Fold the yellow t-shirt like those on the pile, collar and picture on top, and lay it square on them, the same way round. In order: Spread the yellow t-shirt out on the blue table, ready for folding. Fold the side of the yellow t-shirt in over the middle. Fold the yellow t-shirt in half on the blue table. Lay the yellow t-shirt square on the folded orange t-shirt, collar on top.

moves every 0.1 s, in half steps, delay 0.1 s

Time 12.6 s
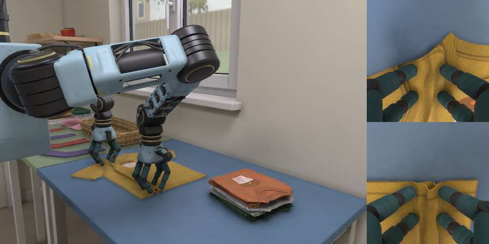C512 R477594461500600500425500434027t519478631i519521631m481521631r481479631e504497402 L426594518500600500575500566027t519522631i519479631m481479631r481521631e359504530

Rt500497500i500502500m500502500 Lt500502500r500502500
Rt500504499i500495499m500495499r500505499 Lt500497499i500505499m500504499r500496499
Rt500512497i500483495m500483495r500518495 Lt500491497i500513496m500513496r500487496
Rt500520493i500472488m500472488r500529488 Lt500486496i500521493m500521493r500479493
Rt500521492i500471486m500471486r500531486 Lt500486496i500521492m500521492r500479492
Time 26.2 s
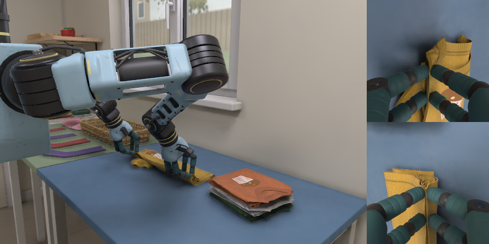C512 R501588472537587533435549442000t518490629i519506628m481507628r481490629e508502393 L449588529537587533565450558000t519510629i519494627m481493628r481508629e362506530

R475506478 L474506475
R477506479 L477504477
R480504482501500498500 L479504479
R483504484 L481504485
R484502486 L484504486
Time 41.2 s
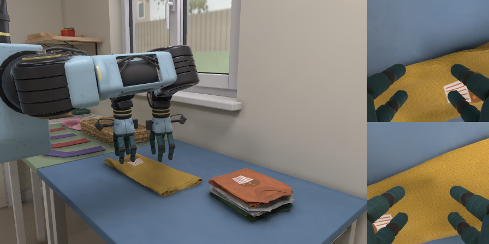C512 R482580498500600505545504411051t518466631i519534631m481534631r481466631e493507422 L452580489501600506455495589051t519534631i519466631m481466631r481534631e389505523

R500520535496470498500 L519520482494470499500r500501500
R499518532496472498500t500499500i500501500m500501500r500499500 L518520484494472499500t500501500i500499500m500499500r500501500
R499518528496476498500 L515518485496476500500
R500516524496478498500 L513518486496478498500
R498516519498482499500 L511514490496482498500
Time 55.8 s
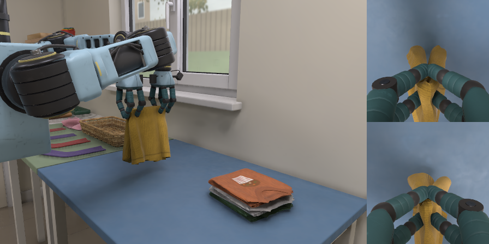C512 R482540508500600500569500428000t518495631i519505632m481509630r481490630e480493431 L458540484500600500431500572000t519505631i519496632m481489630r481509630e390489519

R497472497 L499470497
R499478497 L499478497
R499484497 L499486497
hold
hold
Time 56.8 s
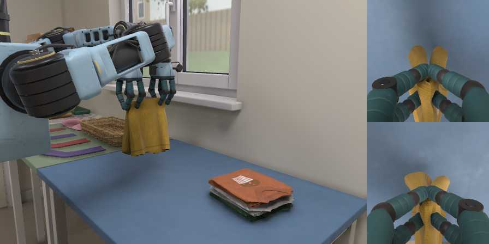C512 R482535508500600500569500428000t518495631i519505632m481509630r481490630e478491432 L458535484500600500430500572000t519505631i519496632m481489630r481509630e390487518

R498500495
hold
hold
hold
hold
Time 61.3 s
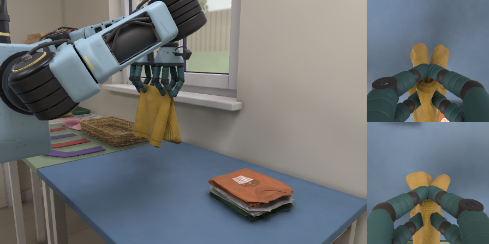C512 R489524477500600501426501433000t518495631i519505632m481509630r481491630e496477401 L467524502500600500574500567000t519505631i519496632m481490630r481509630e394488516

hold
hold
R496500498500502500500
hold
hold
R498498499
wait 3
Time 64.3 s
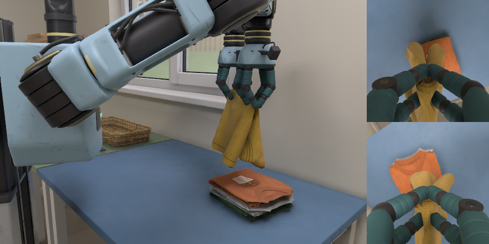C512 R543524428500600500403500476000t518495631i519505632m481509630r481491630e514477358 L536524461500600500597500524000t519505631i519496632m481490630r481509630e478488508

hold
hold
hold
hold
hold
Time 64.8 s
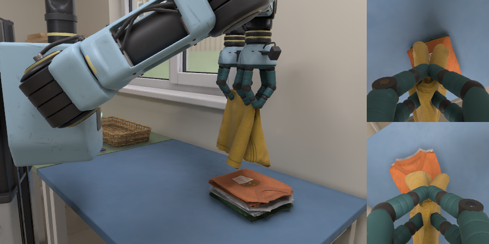C512 R543524428500600500403500476000t518495631i519505632m481509630r481491630e514477358 L536524461500600500597500524000t519505631i519496632m481490630r481509630e478488508

hold
hold
hold
hold
hold
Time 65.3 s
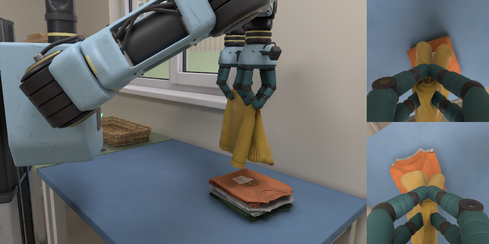C512 R543524428500600500403500476000t518495631i519505632m481509630r481491630e514477358 L536524461500600500597500524000t519505631i519496632m481490630r481509630e478488508

hold
hold
hold
hold
hold
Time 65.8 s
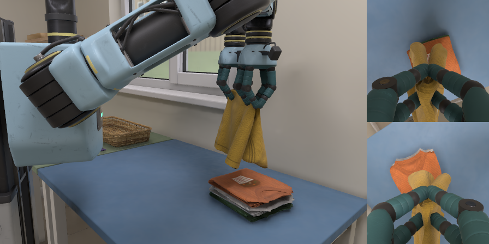C512 R543524428500600500403500476000t518495631i519505632m481509630r481491630e514477358 L536524461500600500597500524000t519505631i519496632m481490630r481509630e478488508

hold
hold
hold
hold
hold
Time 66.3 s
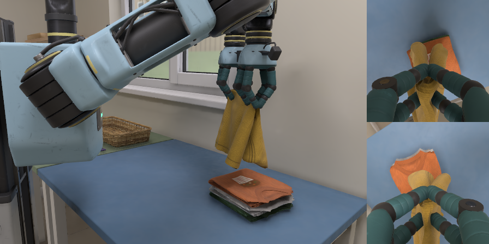C512 R543524428500600500403500476000t518495631i519505632m481509630r481491630e514477358 L536524461500600500597500524000t519505631i519496632m481490630r481509630e478488508

hold
hold
hold
hold
hold
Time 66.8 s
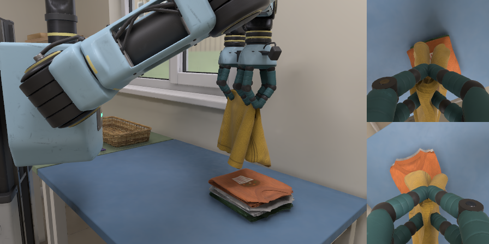C512 R543524428500600500403500476000t518495631i519505632m481509630r481491630e514477358 L536524461500600500597500524000t519505631i519496632m481490630r481509630e478488508

hold
hold
hold
hold
hold
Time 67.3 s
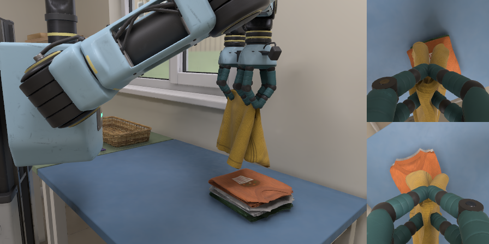C512 R543524428500600500403500476000t518495631i519505632m481509630r481491630e514477358 L536524461500600500597500524000t519505631i519496632m481490630r481509630e478488508

hold
hold
hold
L498498499500502500500
R499498497501504498500 L501500498501504498500
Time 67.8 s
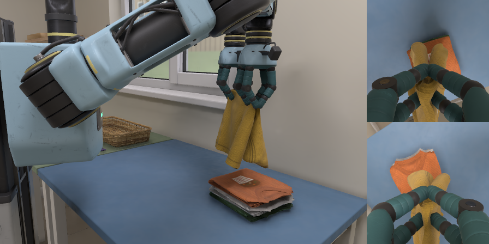C512 R543524428500600500403500476000t518495631i519505632m481509630r481491630e514477358 L536524461500600500597500524000t519505631i519496632m481490630r481509630e478488508

R499498493502506496500 L504500495502508496500
R500498491501510494500 L508500492502510495500
R499500487501512492500 L513498490501514492500
R500500485502516490500 L518498488502516490500
R499500482503518488500 L524500486503518488500
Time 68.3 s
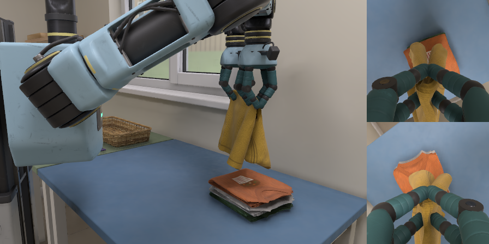C512 R544524427504600501402504482000t518495631i519505632m481509630r481491630e513477356 L538524460503600501598497517000t519505631i519496632m481490630r481509630e478487507

R500500480503522488500 L525500483503522488500
R501502478503524488500 L528502482502524486500
R501502478502526486500 L531502479503526484500
R501502478501528483500 L534502478501528483500
R501504478501530483500 L537502477502530481500
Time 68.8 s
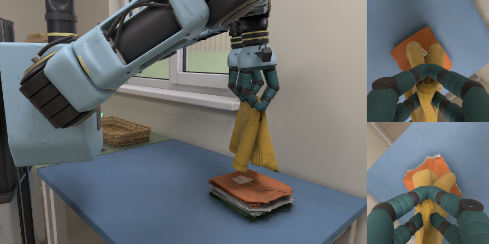C512 R545525422513599501401513499000t518495631i519505632m481509630r481490630e511475350 L545524456513599502599487501000t519505631i519496632m481490630r481509630e480488504

R502504477500532480500 L539504476500532480500
R503506477500532480500 L541506472498532479500
R503506477498534479500 L542506470498534479500
R503508479497534481500 L542506470496534479500
R503508479496534480500 L542508469495534478500
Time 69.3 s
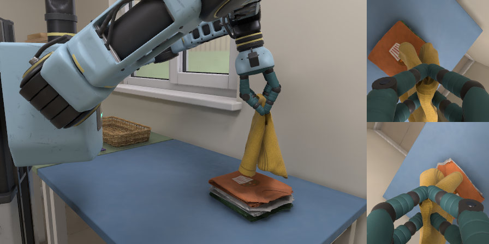C512 R546526417528596496407529525000t518495631i519505632m481509630r481490630e509473346 L555526449527596496593472475000t519505631i519496632m481490630r481509630e482490500

R504510482496534480500 L543510467495534478500
R504512482494536480500 L541512466495536478500
R506512483493536482500e494482524 L541512466492534479500
R505514485491534481500 L541512466492534479500
R506514487490532483500 L540514465491534481500
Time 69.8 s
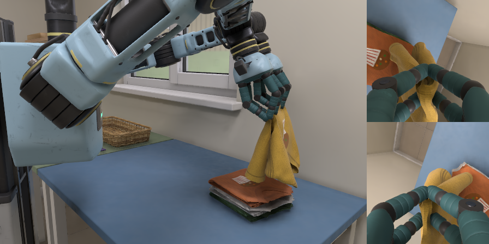C512 R548529413539591483422542545000t518495631i519505632m481509630r481490630e507469349 L565528442538591483579458455000t519505631i519496632m481490630r481509630e484494498

R506514487490532483500 L537514466490532483500
R506516487489532484500 L536516468488530482500
R507516490489530484500 L534516467488530484500
R507516490490528487500 L532516468489528484500
R506516492490526487500 L528516471489526486500
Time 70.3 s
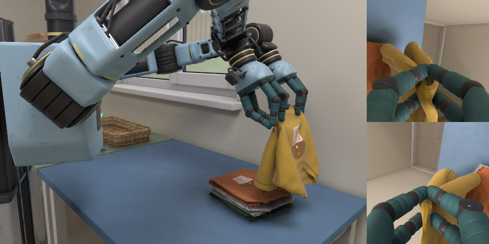C512 R550532410543584468437553557000t518495631i519505632m481509630r481490630e507468354 L573531435543585468563447443000t519505631i519496632m481490630r481509630e486499495

R505516494490524489500 L526516472490524487500
R507516494491520490500 L524516476490520489500
R506514496492518492500 L521514479491518491500
R504512495494516493500 L514512482492516492500
R502510496494514493500 L512510483494512493500
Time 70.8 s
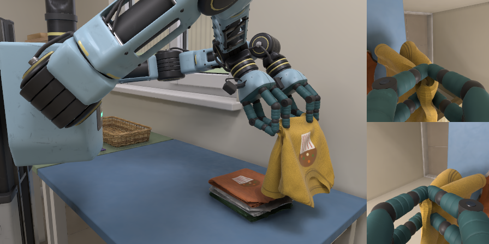C512 R552536408543579455452562562000t518495631i519505632m481508630r481490630e509469362 L579535429542578455548438438000t519505631i519496632m481490630r481509630e489505489

R501508498 L507508490495508496500
R501504498497506497500 L503504493497506497500
hold
R498500499
hold
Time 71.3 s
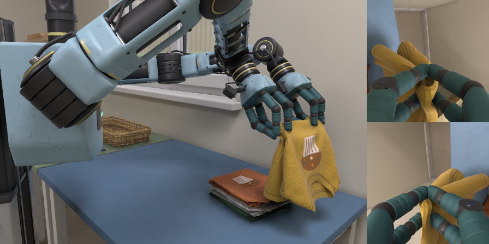C512 R553537408542577451456564563000t518495631i519505632m481508630r481490630e509470365 L580536427542577451543436437000t519505631i519496632m481490630r481509630e489506487

hold
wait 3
L495498502
hold
hold
hold
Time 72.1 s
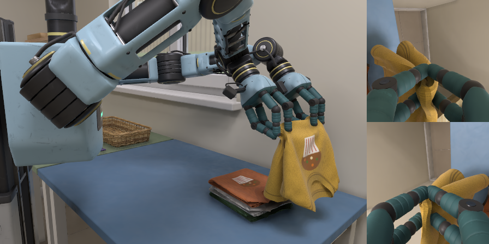C512 R553537408542577451456564563000t518495631i519505632m481508630r481490630e509470365 L580536427542577451543436437000t519505631i519496632m481490630r481509630e489506488

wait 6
R497500501 L497500501
R496502500 L496504500
R496506500 L496508500
R496510500497502501500 L496512500497502501500
R496514500 L496516500
R495516502 L495520502
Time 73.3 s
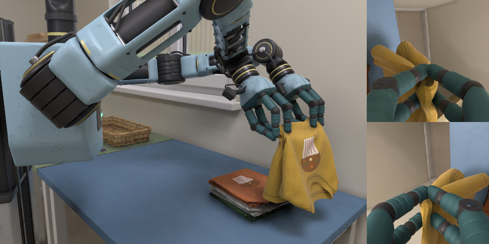C512 R552538408542576451456564563000t518495631i519505632m481508630r481490630e509470365 L580537427542576451543436437000t519505631i519496632m481490630r481509630e489507488

R495518502499502502500 L494522504499502502500
R494522504499504502500 L491524505499504502500
R493522506497504503500 L490524507497504503500
R491522509497504503500 L490524509
R488520512 L488522512497504503500
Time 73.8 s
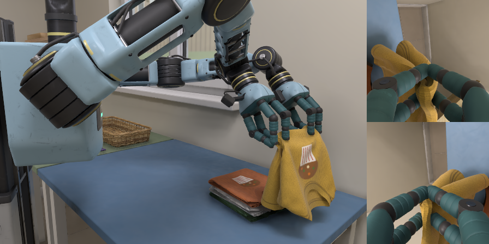C512 R552542408540576449457565563000t518495631i519505632m481508630r481490630e511472367 L579542427540576449543435437000t519505631i519496632m481490630r481509630e489510489

R485518515497504503500 L485520515
R481514522 L479518521497504503500
R476514529 L475516531
R472514538 L470514537
R468514543 L468514543
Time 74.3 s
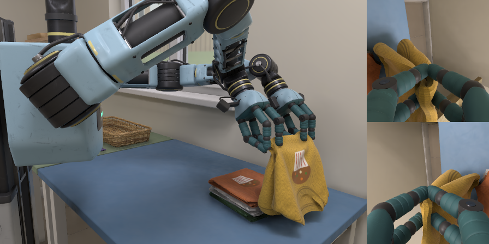C512 R549546412537576446457565562000t518495631i519505632m481508630r481490630e511475373 L576547431537576447543435438000t519505631i519496632m481490630r481509630e487514495

R467514544 L467514544
R468518543 L467516544
R469520541498500499500 L468520543498500499500
R469522541 L468522543
R468524543 L468524543
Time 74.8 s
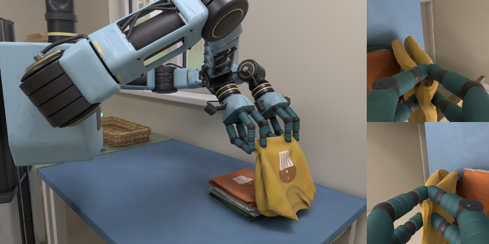C512 R542550422537575446457566562000t518495631i519505632m481508630r481490630e511478384 L569551441537575446543434438000t519505631i519496632m481490630r481509630e481517510

R468526543 L468526543
R469528541 L469526541
R471530540 L469528539500502500500
R472530538501500498500 L472528538
R473530536 L473528536498502499500
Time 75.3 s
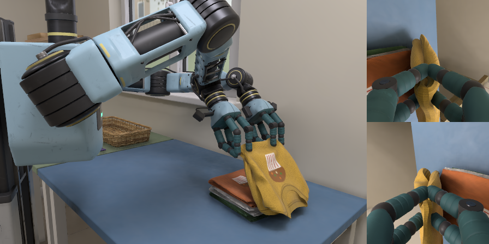C512 R536556430537575445457566561000t518495631i519505632m481508630r481490630e509482391 L564556450538575446543434438000t519505631i519496632m481490630r481509630e476520517

R475530532 L475530532498500499500
R477532531498500499500 L477530531
R478532530 L478530530
R479532528 L479530528
R480530526 L480530526
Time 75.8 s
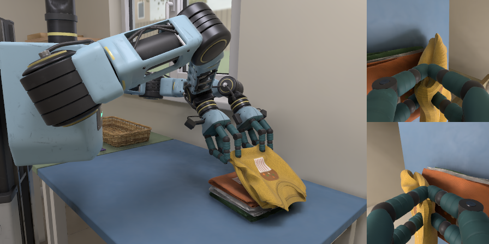C512 R531563438538574444458567561000t518495631i519505632m481508630r481490630e507488400 L559563457538574445542433439000t519505631i519496632m481490630r481509630e470524523

R481528522 L480528524
R484528521 L483526523498500499500
R485526519e496536520 L485526519
R486524518501500498500e498540519 L486524518
R486522516e496534518 L486522516
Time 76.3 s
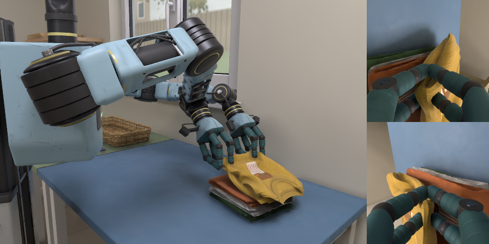C512 R527570444538574444458567561000t518495631i519505632m481508630r481490630e505496406 L555570463538573444542432440000t519505631i519496632m481490630r481509630e464527527

R487520514 L487520514
R488520512 L488518512
R491516511 L489516510
R491514509500500500500e494524513 L491514509
R492512508e499528508 L492510508
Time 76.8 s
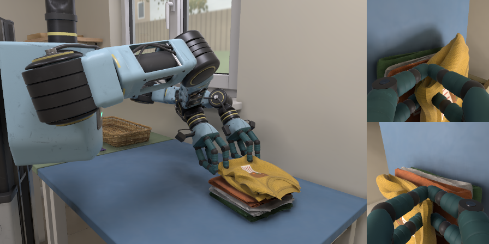C512 R525574447538574444458568561000t518495631i519505632m481508630r481490630e504499409 L553574466538573444542432440000t519505631i519496632m481490630r481509630e462529529

R494510504e502528505 L493508506
R497506503 L495506502
R497504501 L497504501
hold
hold
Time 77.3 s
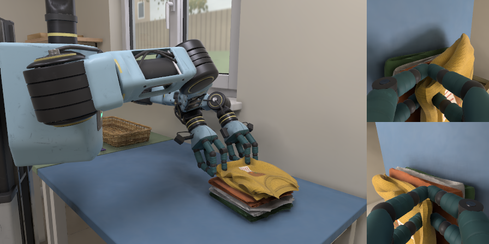C512 R524576449538573444458568560000t518495631i519505632m481508630r481490630e504504410 L552576468538573444542432440000t519505631i519496632m481490630r481509630e461530529

hold
hold
hold
R500498496 L500498496
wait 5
R498496495 L500496496
R501494494 L501492494
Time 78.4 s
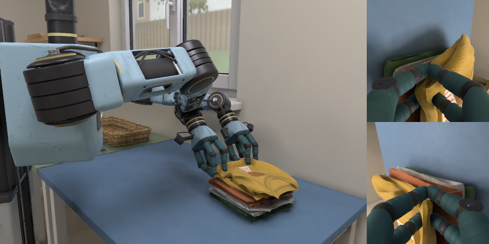C512 R525576449538573444458568561000t518495631i519505632m481508630r481490630e504503409 L552576468538574444542432440000t519505631i519496632m481490630r481509630e461530529

R502488490 L502486490
R504482486 L505482485
R508474482 L508476482
R510470478 L510470478
R513464475 L514466473
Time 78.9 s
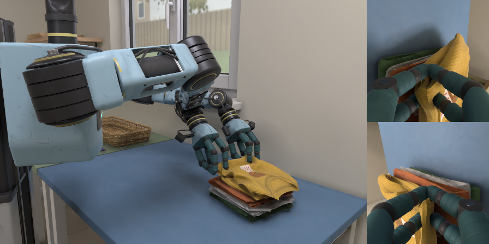C512 R525573447538574444458568561000t518495631i519505632m481508630r481490630e505501408 L553573466538574444542432440000t519505631i519496632m481490630r481509630e462529528

R515462472 L516462470
R517458466 L517458466
R519456462502500501500 L519456462502500501500
R521454459 L521454457
R524452456 L523456453
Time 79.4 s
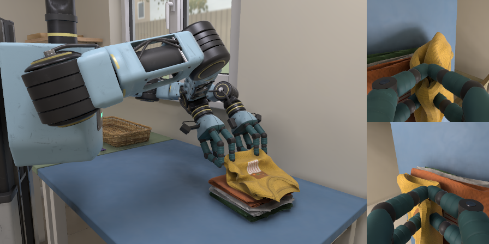C512 R530564440538574445458567561000t518495631i519505632m481508630r481490630e510493399 L557565459538574444542433439000t519505631i519496632m481490630r481509630e469525524

R526452452 L526456452503500499500
R527454449e508456453 L528456451
R530454448502500501500e501448452 L530454448
R532452444 L532454444502500501500
R532452442 L532456442
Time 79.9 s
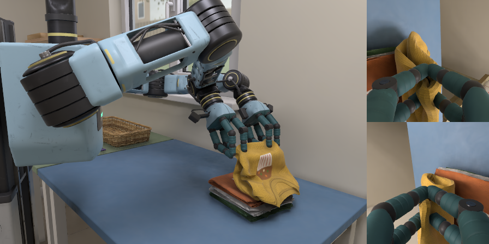C512 R536555430538575446457566562000t518495631i519505632m481508630r481490630e511483388 L564555449538575445542434438000t519505631i519496632m481490630r481509630e477520515

R533452440 L533456440
R535456441501502503500 L532458442
R534458443 L531460446502500501500
R530464448 L527464449
R526468452 L525470454
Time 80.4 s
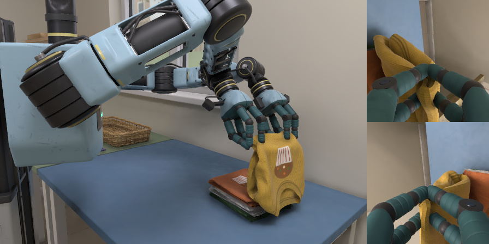C512 R543545418537576446457565563000t518495631i519505632m481508630r481490630e512477375 L571547437536576446543435438000t519505631i519496632m481490630r481509630e485515502

R521472459500500500500 L520474461
R517474466 L517478466501500498500
R515480472 L513480471
R513484475 L511484476
R511486481 L509486480
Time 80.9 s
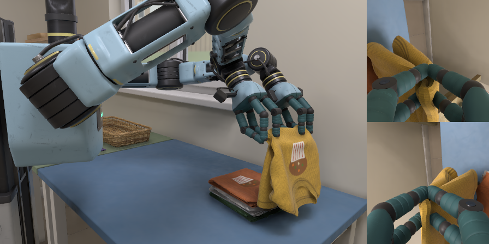C512 R548540410536576447456565563000t518495631i519505632m481508630r481490630e512475368 L576542429536576446543435437000t519505631i519496632m481490630r481509630e488511493

R507488485 L507490485
R503492488 L505492489
R501494492502500501500 L501494494502500501500
L499496497
hold
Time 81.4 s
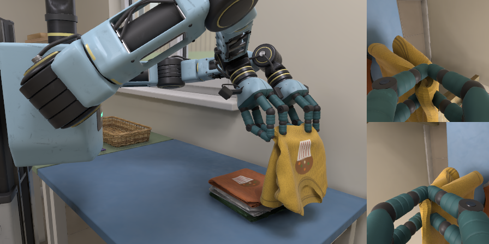C512 R550538407536576447456564563000t518495631i519505632m481508630r481490630e512474365 L577540427536576447543436437000t519505631i519496632m481490630r481509630e489510489

hold
hold
hold
hold
R497498503 L495498502
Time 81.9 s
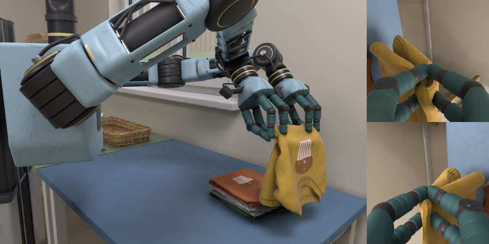C512 R550538407536577447456564563000t518495631i519505632m481508630r481490630e512474365 L577540426536577447544436437000t519505631i519496632m481490630r481509630e489510488

hold
hold
hold
hold
hold
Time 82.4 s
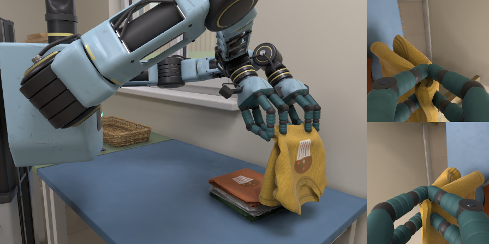C512 R550538408536577447456564563000t518495631i519505632m481508630r481490630e512474365 L577540427536577447544436437000t519505631i519496632m481490630r481509630e489510489

hold
hold
hold
hold
hold
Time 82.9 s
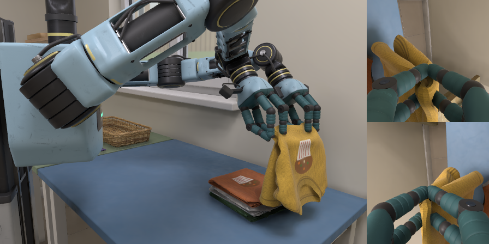C512 R550538408536577447456564563000t518495631i519505632m481508630r481490630e512474365 L577540427536577447544436437000t519505631i519496632m481490630r481509630e489510489

hold
hold
hold
hold
hold
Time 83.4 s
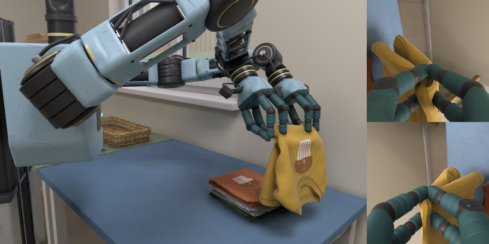C512 R550538408536577447456564563000t518495631i519505632m481508630r481490630e512474365 L577540427536577447544436437000t519505631i519496632m481490630r481509630e489510489

hold
hold
hold
hold
hold
hold
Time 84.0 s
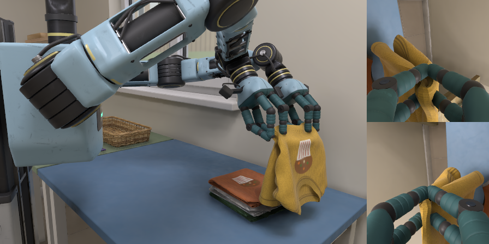C512 R550538408536577447456564563000t518495631i519505632m481508630r481490630e512474365 L577540427536577447544436437000t519505631i519496632m481490630r481509630e489510489

hold
R497500501499500497500 L496500500498500499500
R497500501500502496500 L496500500497498501500
R497500503502502495500 L495500502497498503500
R498500504503502493500 L493500501494498504500
R498500504505502489500 L491500500492498508500
R500502504506502487500 L490500498491498509500
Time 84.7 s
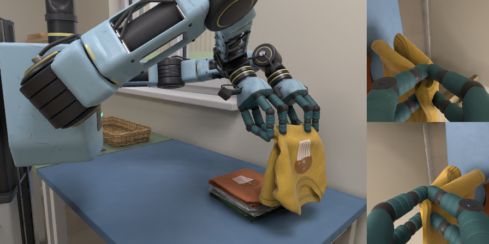C512 R550538408538576448459565564000t518495631i519505632m481508630r481490630e512474365 L577540427535576445545435439000t519505631i519496632m481490630r481509630e489510489

R500502504507502485500 L490502498491498511500
R500502504508502486500 L490502498488498512500
R500500504508502486500 L489502500488498512500
R500500504509502484500 L489502500488498512500
R500502504507502485500 L489502500491498511500
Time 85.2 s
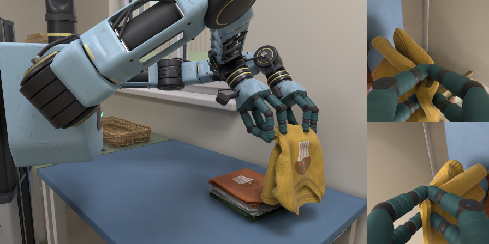C512 R551539409545575451466565568000t518495631i519505632m481508630r481490630e511473365 L575541426529574440552435445000t519505631i519496632m481490630r481509630e489511489

R500502504507502485500 L490500498491498511500
R500502504506502487500 L490500498491498509500
R498500504507502490500 L490500498492498508500
R499500502505502494500 L492500499495500506500
R499500502504502495500 L494500499496500505500
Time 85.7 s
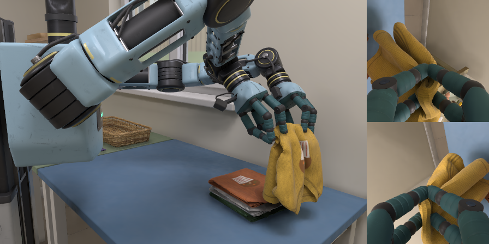C512 R551539410552572454474564572000t518495631i519505632m481508630r481490630e511473364 L574541426525572436558436450000t519505631i519496632m481490630r481509630e489513489

hold
hold
hold
hold
hold
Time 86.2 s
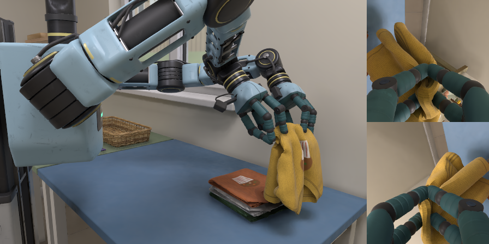C512 R551540410552572455475564573000t518495631i519505632m481508630r481490630e511473364 L574542426524572435559436450000t519505631i519496632m481490630r481509630e489513488

L496498500
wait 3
R497496501500498500500 L495498502
R496494500 L494494504503498499500
R493490501501494503500 L492490508504494500500
R493488501500492504500 L491486509507492499500
R491484500500488509500 L488484512507490499500
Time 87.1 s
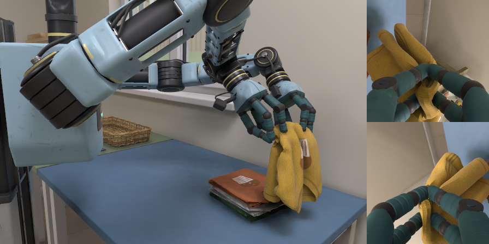C512 R551539410552573456472563572000t518495631i519505632m481508630r481490630e511472364 L573541426525573436559437450000t519505631i519496632m481490630r481509630e489513490

R490482502500486511500 L486480516510488498500
R489478504501484512500 L483476519512486499500
R489476504501482513500 L481474522513484499500
R488476503502478514500e493490477 L478472525515484500500
R488474503502476516500 L477470527517482501500
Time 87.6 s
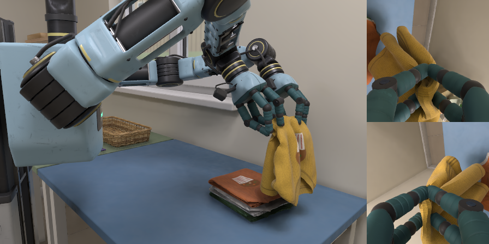C512 R549535411551577462459560568000t518495631i519505632m481509630r481490630e510471360 L571536430532578445564440452000t519505631i519496632m481490630r481509630e487509496

R487472505503474517500 L474470528517480501500
R487472505503472519500 L474470530518478504500
R489474506502470521500 L471470531519476506500
R490474507500468520500 L470470533519476506500
R490474507500466520500 L469472534520474509500
